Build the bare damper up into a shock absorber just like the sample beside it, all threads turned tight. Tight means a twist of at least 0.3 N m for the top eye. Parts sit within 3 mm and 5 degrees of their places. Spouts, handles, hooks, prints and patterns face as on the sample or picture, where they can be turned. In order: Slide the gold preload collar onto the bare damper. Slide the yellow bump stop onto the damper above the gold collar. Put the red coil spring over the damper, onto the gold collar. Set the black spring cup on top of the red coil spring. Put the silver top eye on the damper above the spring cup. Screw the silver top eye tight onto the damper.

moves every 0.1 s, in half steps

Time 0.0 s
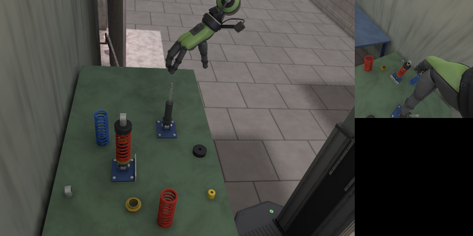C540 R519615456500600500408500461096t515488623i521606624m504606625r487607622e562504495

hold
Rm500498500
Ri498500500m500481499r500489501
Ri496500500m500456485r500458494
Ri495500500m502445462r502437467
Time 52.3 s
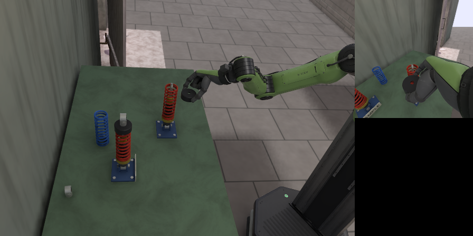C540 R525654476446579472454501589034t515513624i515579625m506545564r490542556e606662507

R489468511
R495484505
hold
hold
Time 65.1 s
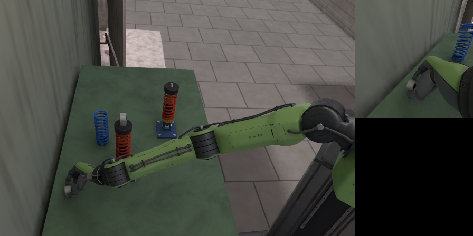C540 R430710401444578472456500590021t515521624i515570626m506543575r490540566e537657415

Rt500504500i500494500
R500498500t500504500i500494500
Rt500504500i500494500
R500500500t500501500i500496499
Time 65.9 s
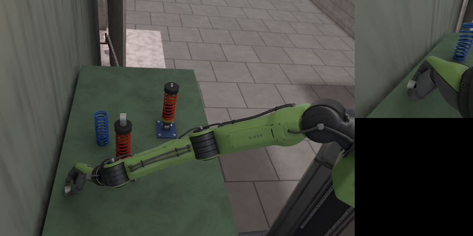C540 R429711401444578471455500589013t515525624i516563625m506544572r490540564e536657414

Rt501515497m500500497r500500497
R500498500m500500497r500500497
R502490499501502502500m500500497r500500497
R503478496501506502500
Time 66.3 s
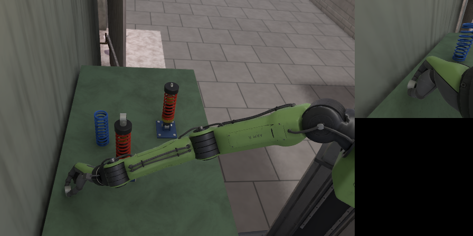C540 R429710401444578472456500590012t514526624i516563625m506544568r490540560e537657415

R502454486501508502500m500500497r500501497
R502436474500510500500
R502422456500508500500t503514496m500500497
R503416445m500500497r500501499
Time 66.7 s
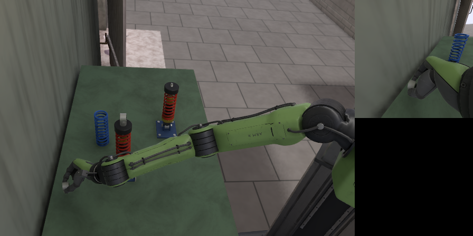C540 R430697396441577476462500592012t514526624i516563625m507544565r490541557e535654415

R503414440500498500500
R502414438500494500500
R502414438500492500500
R502414438500490500500
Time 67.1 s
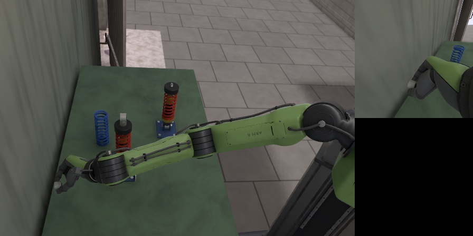C540 R430679382442577474459500591012t514526624i515563625m507544563r490542556e532651410

R500416439500486500500
R500414439500484500500
R502414438500484500500
R502416438500482500500
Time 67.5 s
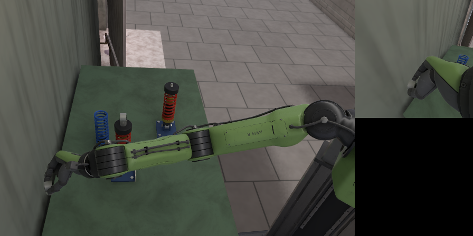C540 R430660369446577468449500586012t514526624i515563625m507544563r490542556e528647403

R501426445500482500500
R499438455500486500500
R500456469500490500500
R500472482500494500500
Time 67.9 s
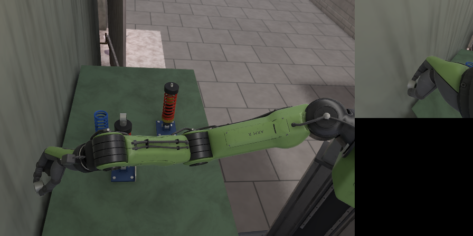C540 R431646359450578462440500580012t514526624i515563625m507544563r490542556e525643395

R500488491
R500496496
hold
hold
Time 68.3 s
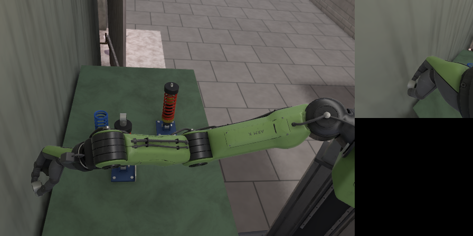C540 R431645358450578461439500579012t514526624i515563625m507544563r490542556e525642394

Rt504515497m500501499r500501499
R502500499500500500500 B495500493
B486500481
R501496506 B475501468
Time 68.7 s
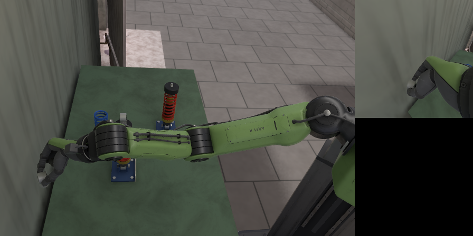C540 R432646370449578464442500582013t516526625i515563625m507545562r490543555e527642400

R504494511 B466501458
R504494507 B459502450
R503496501t501515496 B453502441
B449503434
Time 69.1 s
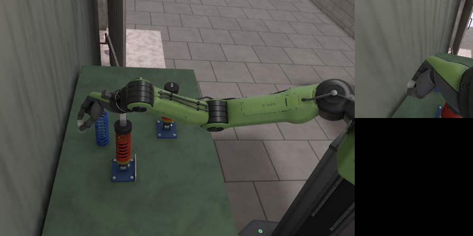C540 R443645414444578472455500589013t516526625i515563625m507545562r490543555e543642432

B446503428
B445503426
R503496500 B446503427
B449503431
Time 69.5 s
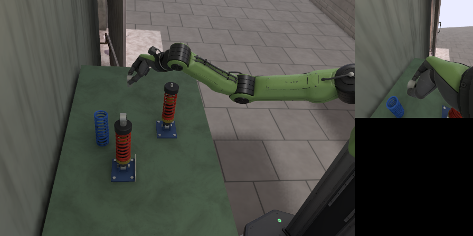C540 R476645483439578486478500598013t515526625i515563625m507545562r490543555e572642471

B454503438
B461502448
R501502496 B469502459
R499502495 B478501471
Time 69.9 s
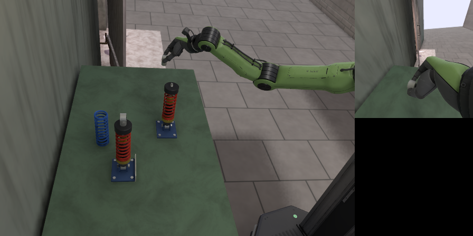C540 R503645520437578495493500600013t515526625i515563625m507545562r490543555e599642496

B488501484
R497500494
hold
hold
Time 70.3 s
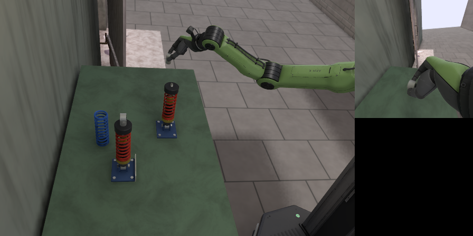C540 R505645522437578496494500600013t515526625i515563625m507545562r490543555e604642499

hold
R504498502
hold
hold
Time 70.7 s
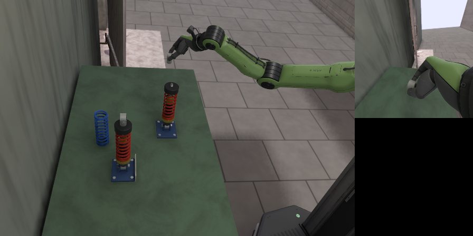C540 R506645523437578496494500600013t515526625i515563625m507545562r490543555e604642499

hold
hold
R502498492 B500500500
R503498481500498500500
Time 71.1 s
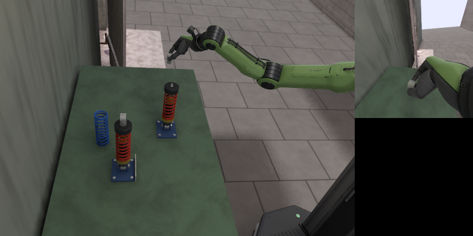C540 R506645523437578496494500600013t515526625i515563625m507545562r490543555e604642499

R505500464500494500500
R508498447502492501500
R511498433502488501500
R511498424500486500500
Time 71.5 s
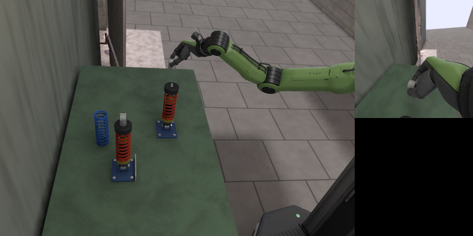C540 R508645512437577493488500599013t515526625i515563625m507545562r490543555e605646497

R509498428500486500500
R507500440500488500500
R505500457500490500500
R502498474500494500500
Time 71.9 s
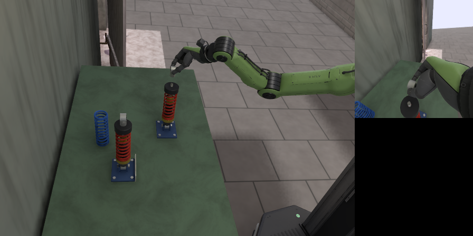C540 R510645499438577487479499598013t515526625i515563625m507545562r490543555e606650494

hold
R500500496
hold
hold
R500500491500498500500
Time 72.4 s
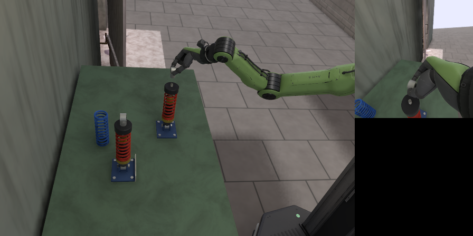C540 R510645498438577486478500598013t515526625i515563625m507545562r490543555e606651493

R499502481500496500500
R499504472500492500500
R499506468500492500500
R501512478500494500500
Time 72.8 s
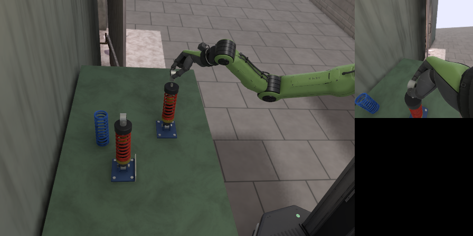C540 R510646492439577483473500596013t515526625i515563625m507545562r490543555e605652491

R500516491
R499514497
R498510499
R500510500
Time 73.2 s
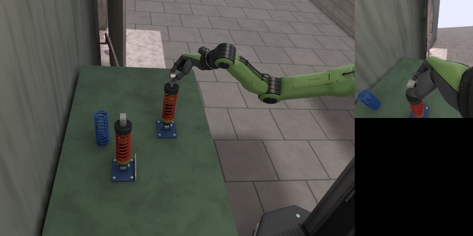C540 R510648491439577482472500596012t516527624i515563625m507545562r490543555e606654490

R500512500
hold
hold
hold
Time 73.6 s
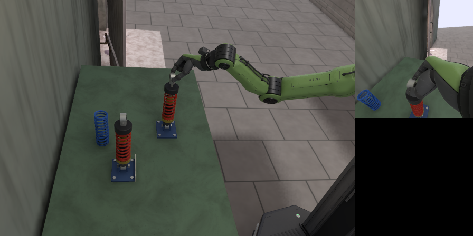C540 R510648491438577482472500596012t517527624i516563625m507545562r490543555e607654491

R499504502
R499498502
R499494502
R500490500
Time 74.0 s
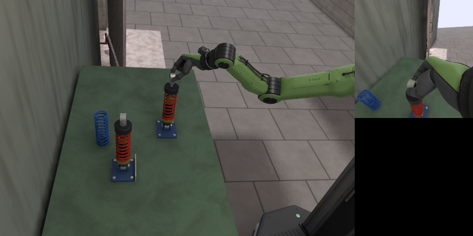C540 R510648491439577482472500596012t516527624i515563626m507545562r490543555e606653490

hold
hold
R500498500
hold
hold
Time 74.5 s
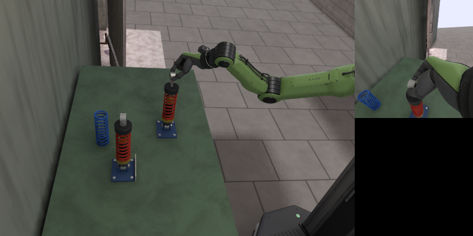C540 R510647491439577482472500596012t516527624i515563626m507545562r490543555e606653490

Rt500514496
R503500499501500503500
R503506499
R502510501501498503500
